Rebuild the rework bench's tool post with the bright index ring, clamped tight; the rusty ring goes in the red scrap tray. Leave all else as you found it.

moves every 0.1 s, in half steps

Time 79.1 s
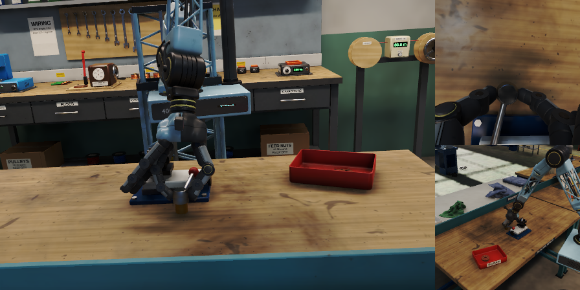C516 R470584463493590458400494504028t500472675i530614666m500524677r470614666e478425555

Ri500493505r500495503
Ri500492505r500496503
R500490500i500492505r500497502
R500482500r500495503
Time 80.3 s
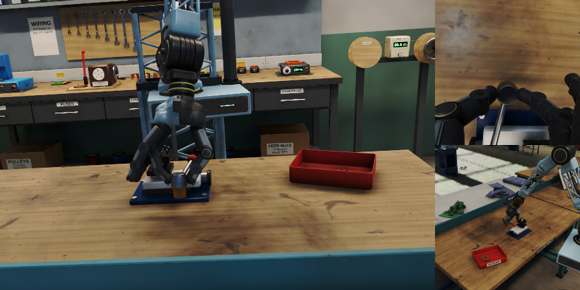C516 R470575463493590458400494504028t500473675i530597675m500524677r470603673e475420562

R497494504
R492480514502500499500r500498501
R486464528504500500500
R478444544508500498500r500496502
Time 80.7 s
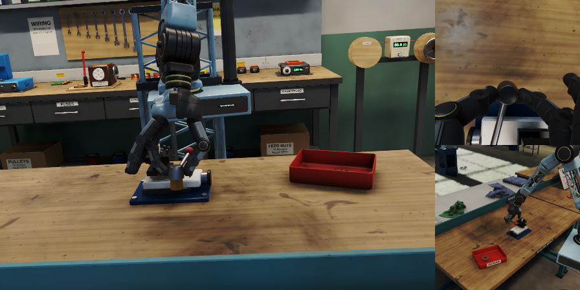C516 R468570467493591460400494504028t500473675i530595676m500524677r470602673e472418566

R472432552508502498500
R467424557511502499500
R468426559511500499500r500497501
R468432561511500499500
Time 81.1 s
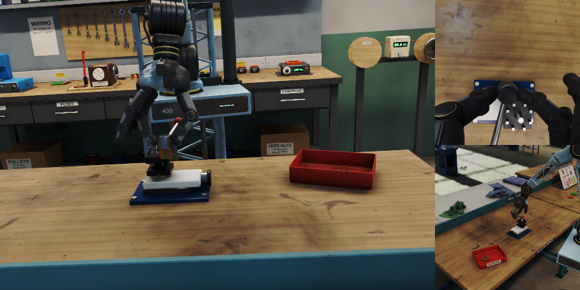C516 R461555479494594465400495504028t500473675i530595676m500524677r470598675e463410583

R465442565512502498500
R470462558511502499500r500497501
R476482543508500498500
R486494524506500499500
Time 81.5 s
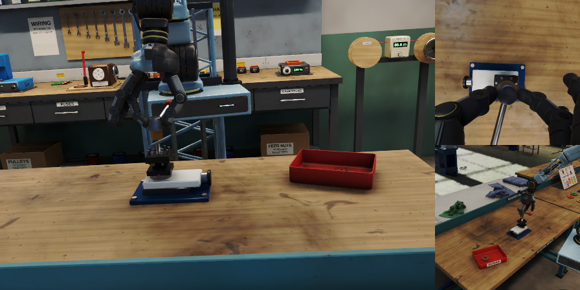C516 R455548490495596471400496504028t500473675i530595676m500524677r470595676e459407597

hold
hold
hold
R501498502
R501502502
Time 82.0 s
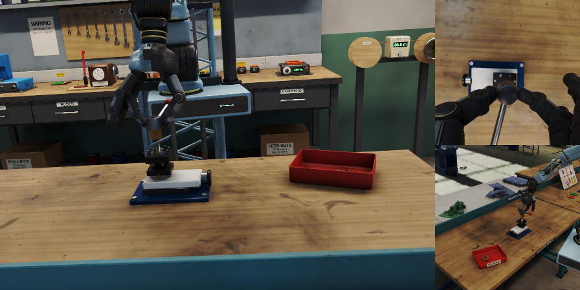C516 R455548490495596472400496504028t500473675i530595676m500524677r470595676e459406597

R503508501
R502510499
R502510499
R501508502
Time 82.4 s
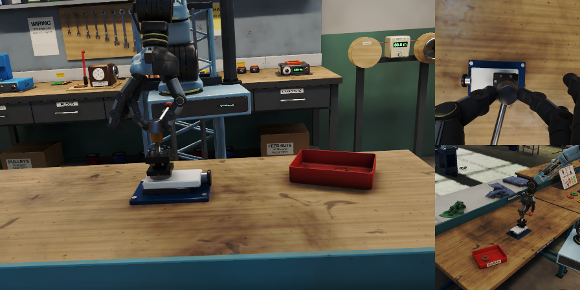C516 R456550490495596472400496504028t500473675i530595676m500524677r470595676e459407595

R501508502501500502500
R500508500
R500510500
R500510500
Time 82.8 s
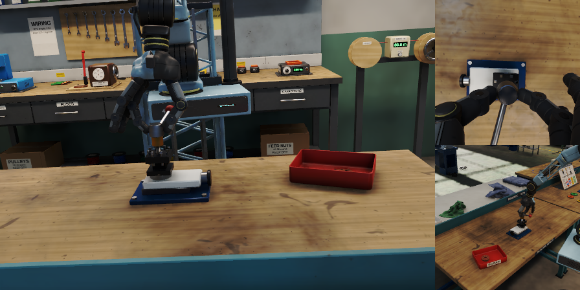C516 R456553490494596472400495504028t500473675i530595676m500524677r470595676e460407594

R501508502
R501508502
R499508503
R500508500
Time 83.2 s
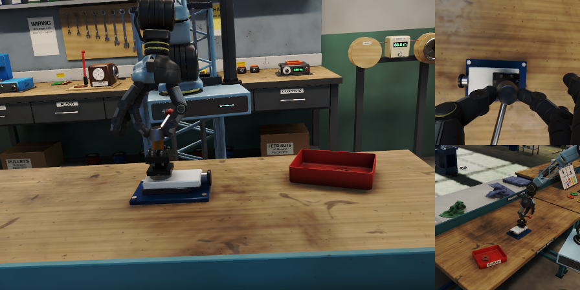C516 R456555491494596472400495504028t500473675i530595676m500524677r470595676e460408592

R500508500
R500506500
hold
hold
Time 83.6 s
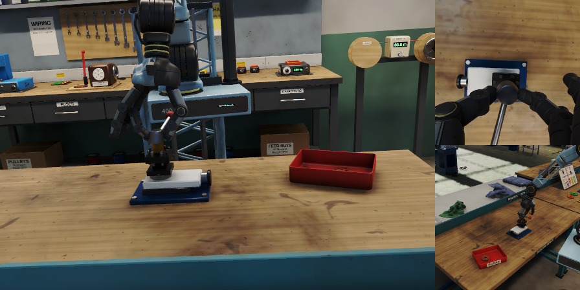C516 R456556490494596472400495504029t500473675i530595676m500525677r470595676e460408591

R501502502t500518493m500471488
Rt500504499m500493498
R500502500500500500500t500499500m500500501
Rm500501500
Rt500499500
Rt500499500
Rt500496500m500502500
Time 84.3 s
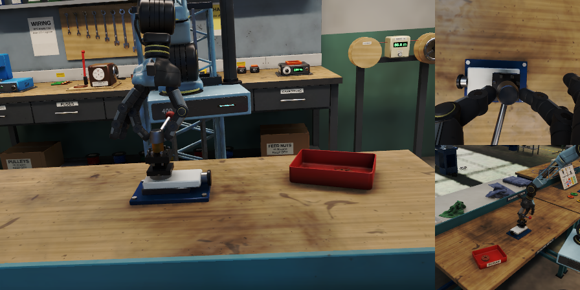C516 R456557490494596472400495504034t500470675i530595676m500527678r470595676e460408591

Rt500494500i500512494m500506500r500512494
Rt500494500i500520489m500507500r500517491
Rt500497500i500520488m500504500r500517490
R500498496497500499500t500498500i500516489m500502500r500516489
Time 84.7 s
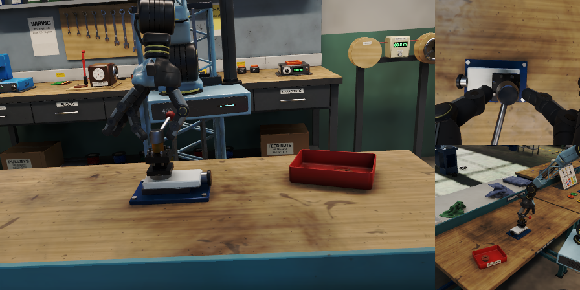C516 R456557490494596472400495504045t500465675i530614665m500533678r470612667e460408590

R496498480493500499500t500496500i500511491m500504500r500513490
R486498462491498500500i500507494m500503500r500510492e488506482
R467500448t500494500i500504496m500506500
R443500447t500497500i500503498m500502500
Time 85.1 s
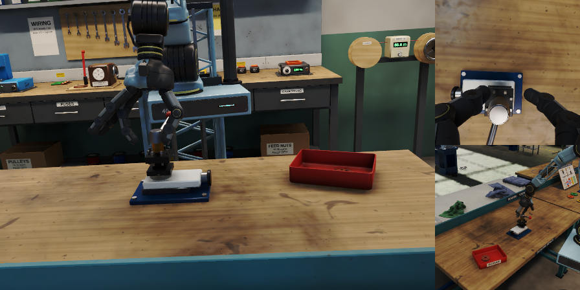C516 R451556482494594468400495504054t500460675i530623658m500538678r470624658e458409587

R418500463t500495500m500505500
R403498494t500497501m500502500r500501499
R407496535t500495501m500505500
R432498572498498501500t500498500m500502500
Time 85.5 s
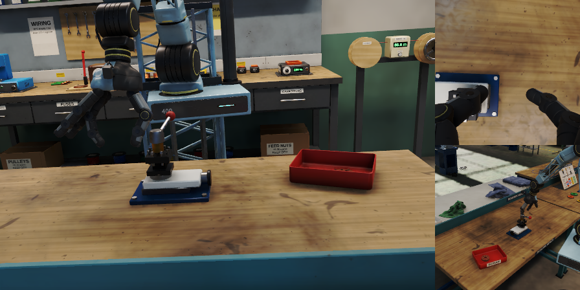C516 R432556483494594468400495503062t500456676i530625657m500542678r470624657e451410585

R474496594499494503500t500495500m500505500
R519496592500490504500t500493500m500507500
R565498565502490504500t500490500m500510500
R593498524502490504500t500488500m500511500
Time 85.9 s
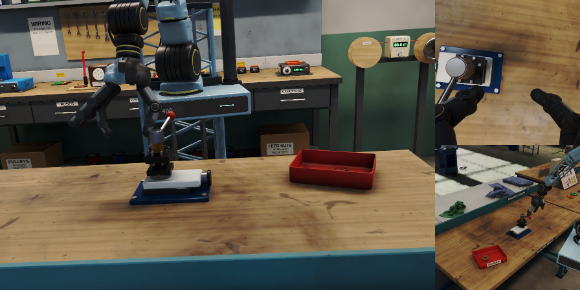C516 R439556500494594467400493497078t500449676i530625657m500550678r470625657e454406599

R596500475502490504500t500488500m500512500
R580500438502488504500t500488500
R547500408502490504500t500488500
R506498399501490502500t500490499
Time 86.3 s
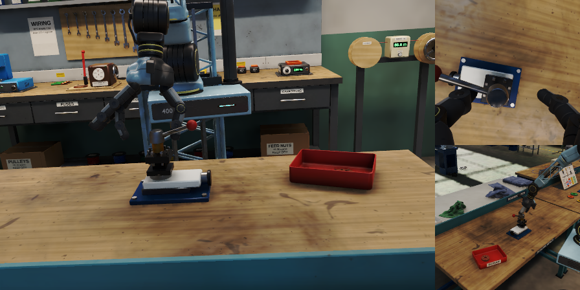C516 R452555486494594468401489489098t500438676i530625657m500559678r470625657e457408592

R458498407501492502500
R423498435499492503500e460516451
R403498478498492501500
R402498522498492501500t500502500
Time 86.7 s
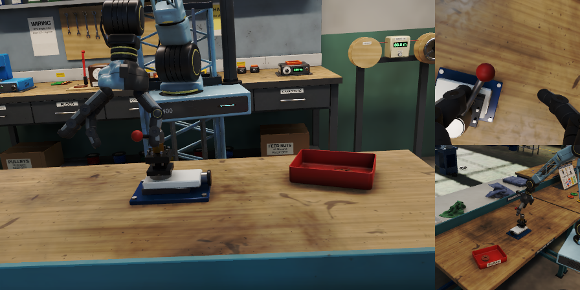C516 R436555476495595468402488482106t500430675i530625657m500560678r470625657e450411581

R428496567499492503500t500505501
R469496593500490504500t500506501
R520498599500490504500t500506501
R561500578500488504500t500505501
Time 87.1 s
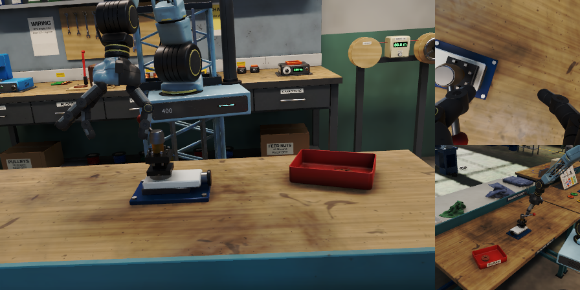C516 R433554493494594467404486476099t500438676i530625657m500560678r470625657e449408594

R593500536503488505500t500503501
R601500492503488505500
R586500448502488504500
R558500418501490502500t500497499
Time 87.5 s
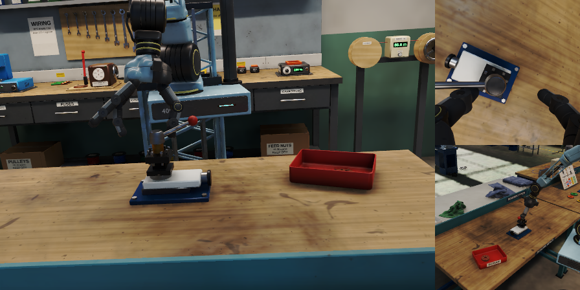C516 R450554492494594467407483468095t500442677i530625657m500560678r470625657e455407595

R516498397501490502500t500496499
R473498401501492502500t500497499
R430498427499492503500t500499500e459520450
R406498465499492503500
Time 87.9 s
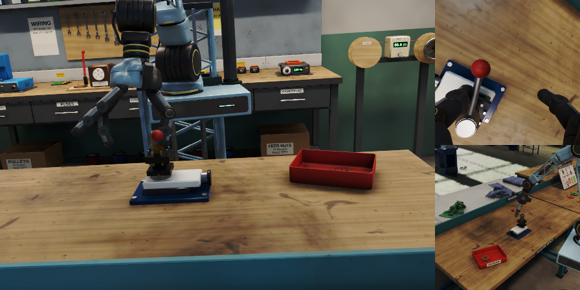C516 R444554471494595468410481461102t500435676i530625657m500560678r470625657e450411580

R401496516498492501500
R420498558499492503500t500503500
R461498590497490504500t500504500
R508498598500490504500t500504500
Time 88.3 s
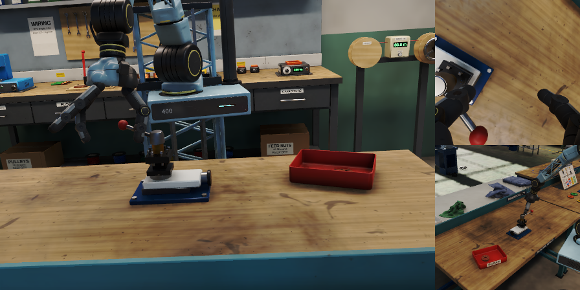C516 R431554484494594467413479455099t500437676i530625657m500560678r470625657e445410588

R554498582500490504500t500503500
R587498550502488504500
R600500504503488505500
R592500460503488505500t500497500
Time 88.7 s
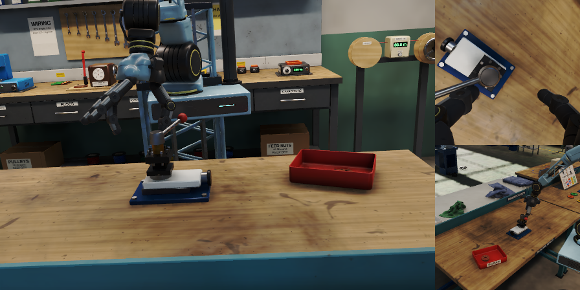C516 R449553491493594467418476448094t500442676i530625657m500560678r470625657e453407597

R568500421502488504500t500495500
R530500401501490502500t500495500
R483500400500492500500t500497500e467524424
R441498418498492501500e456522442
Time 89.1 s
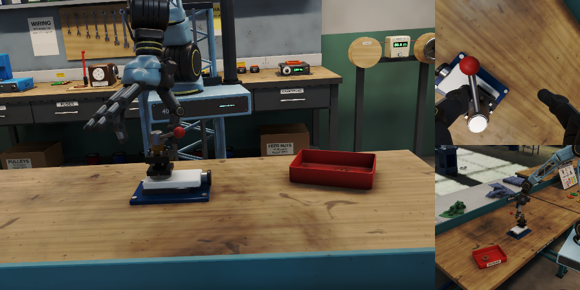C516 R452553472494595468422476442102t500434676i530625657m500560678r470625657e451411582

R408498457499492503500e453514473
R400498500499492503500t500504501
R416498551499492503500
R446496585499492503500t500505501
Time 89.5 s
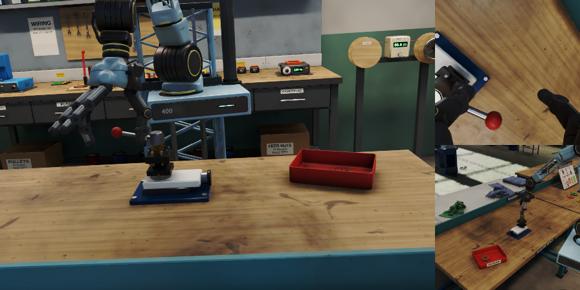C516 R434553474494595468426474437100t500436676i530625657m500560678r470625657e442412582

R496498600499494503500t500504500
R538500593t500503500
R572500568
R587496539t500498500
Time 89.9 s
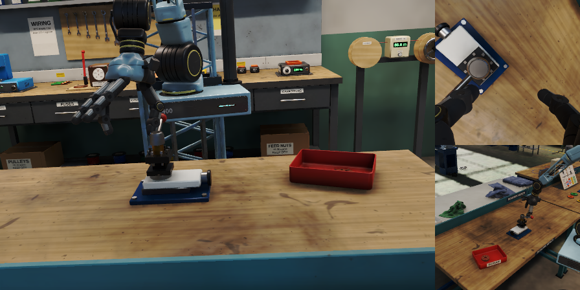C516 R443552491494594467428473436094t500442676i530625657m500560678r470625657e449407596

R588494511
R580492488t500495499
R574492464t500491499
R568490442t500487499
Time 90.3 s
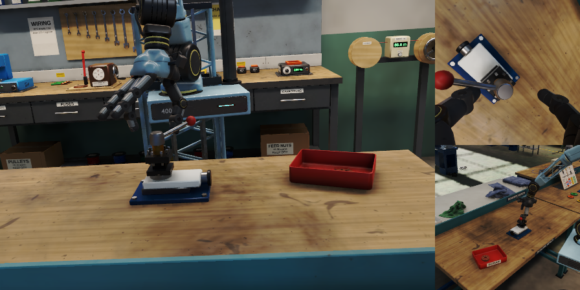C516 R457551489493595468429473434096t500441676i530625657m500560678r470625657e454407596

R551492431t500488499
R532490421
R513488415t500502500e482516446
R498490417t500508501
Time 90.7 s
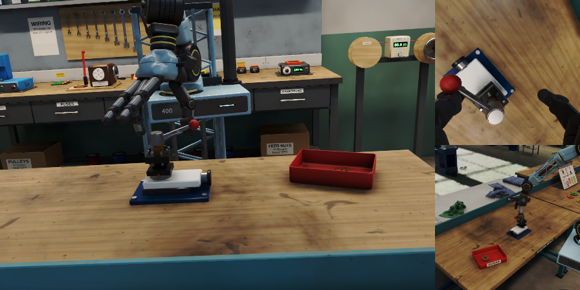C516 R461551478494595469433473431116t500420673i530625657m500560678r470625657e451410586

R483490420t500515502
R474492428t500523504
R468492438t500531505
R461492446t500539506
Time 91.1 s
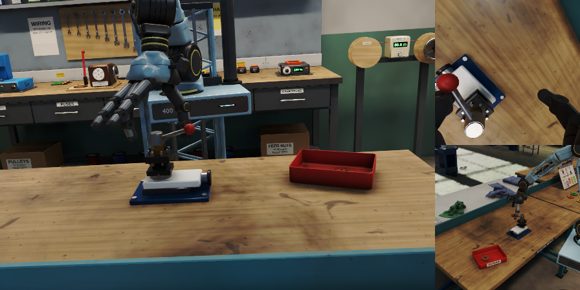C516 R458551469495595469432474432126t500411670i530625657m500560678r470625657e448412579

R456492453t500545505
R456490462t500550505
R462492473t500555504
Rt500558502
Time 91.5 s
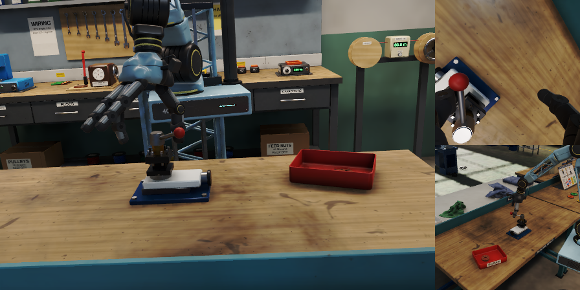C516 R455551465494595468429473435117t500420673i530625657m500560678r470625657e447413576

R472492483t500554501
Rt500547500
Rt500541499
R478490485t500538498
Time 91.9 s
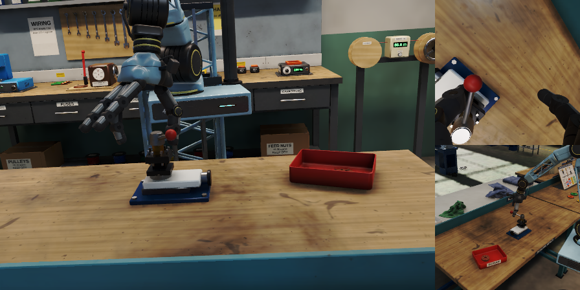C516 R454551465494594468428473436106t500430676i530625657m500560678r470625657e447413576

R480490484t500538498
hold
R482490487
R496490500
R509488513t500533500m500504500
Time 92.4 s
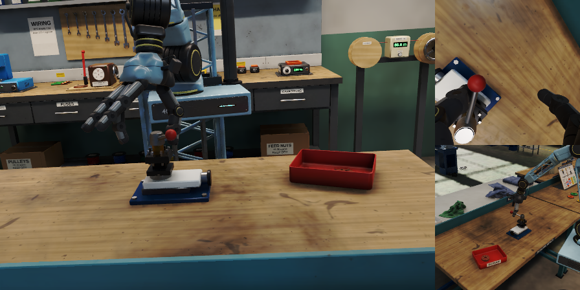C516 R456551466493594467428473436098t500438677i530625657m500560678r470625657e448413577

R521482525499502498500t500526500m500507500
R522468531500506496500t500514501m500510500
R512442534501514493500t500503502m500511500
R505422534500520491500t500485502m500511500
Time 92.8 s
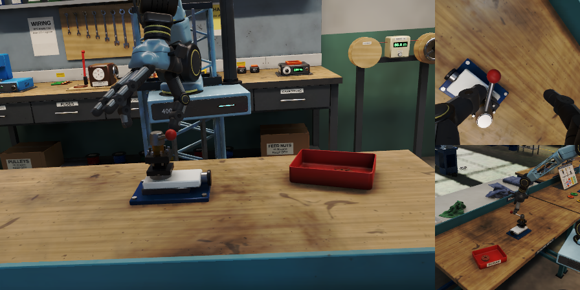C516 R459543473494594467422474442096t500452679i530625657m500572678r470625657e451410586

R504416544500522491500t500467499m500511500
R500418555501522493500t500465497m500511500
R500424562501520493500t500473497m500511500
R501432564501518493500t500479497m500510500
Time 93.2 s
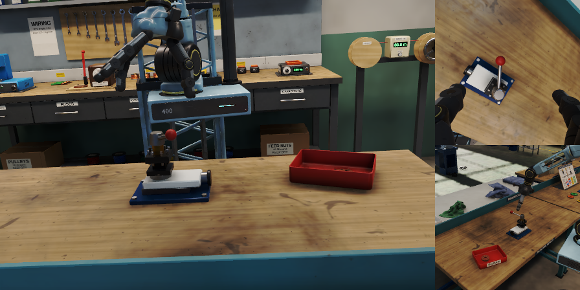C516 R460526485494594467413479455146t500417677i530625657m500587678r470625657e458405606

R498446554502514495500t500488498
R498462538501512497500t500493499m500502500
R498482517501506497500
R498494505
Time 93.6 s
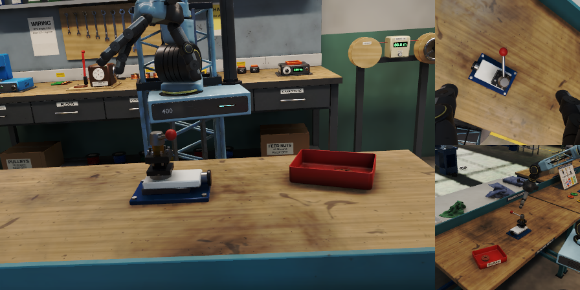C516 R461519492494594467410481461152t500407676i530625657m500590678r470625657e462404619

hold
hold
hold
hold
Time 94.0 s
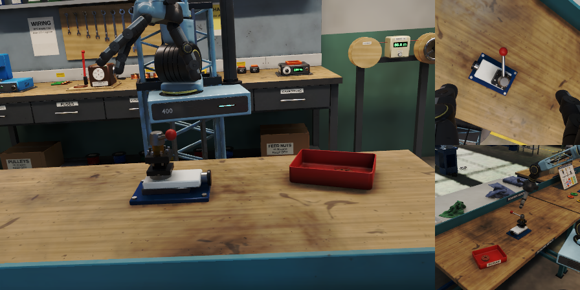C516 R460519492494594467410481461152t500407676i530625657m500590678r470625657e462404619

hold
hold
hold
hold
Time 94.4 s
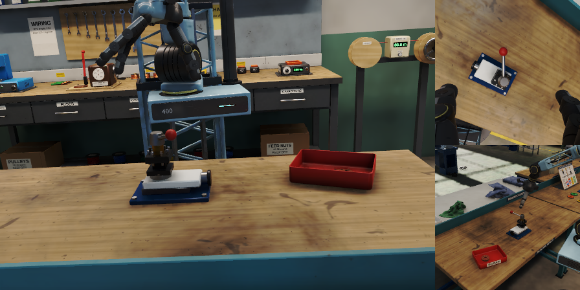C516 R460519492494594467410481461152t500407676i530625657m500590678r470625657e462404619

done
